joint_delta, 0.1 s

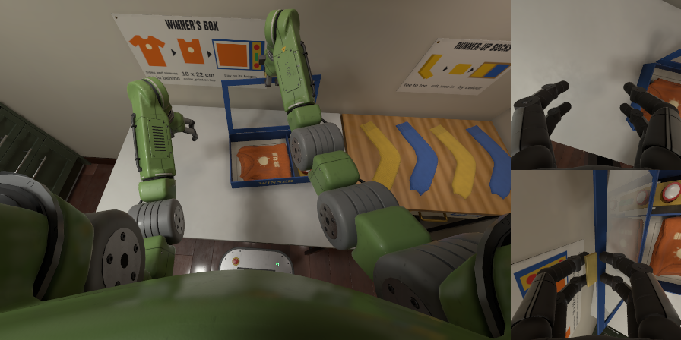R joints -17 45 20 48 142 107 -26, 745 -10 297, 42 6 -90, -89 -14 -43, 13, tips 19 -16 146, 18 13 146, -18 14 145, -18 -13 146. L joints 14 -24 82 52 137 122 -126, 515 309 209, 20 7 -98, 34 -94 1, 80, tips 19 48 147, 18 -48 147, -18 -48 146, -18 48 147. Torso joints 809. Base. Camera 97 6 835, 44 3 -90, 7 -100 0

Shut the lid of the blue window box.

R499476519521489521489501t500501500i500501501m500501500r500500500 L500500500500500500500501t500500500i500500500r500500500 B500500500
